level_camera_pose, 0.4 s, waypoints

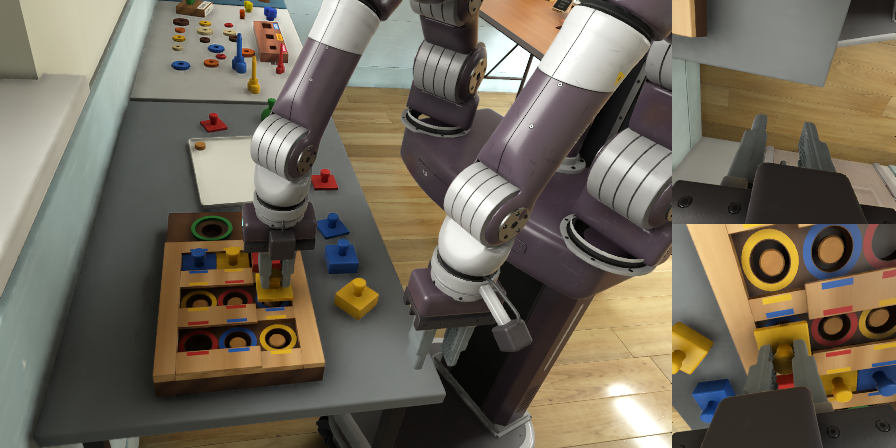R -28 521 552, -1 100 7, -98 0 -21, 20. L 176 482 400, 0 100 1, 98 0 20, 33. Base. Camera 603, 7 60 80, 99 -12 0
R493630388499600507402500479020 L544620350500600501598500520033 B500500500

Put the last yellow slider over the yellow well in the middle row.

R493632387499600506402500481010 L544620350500600499598500520033 B501500500
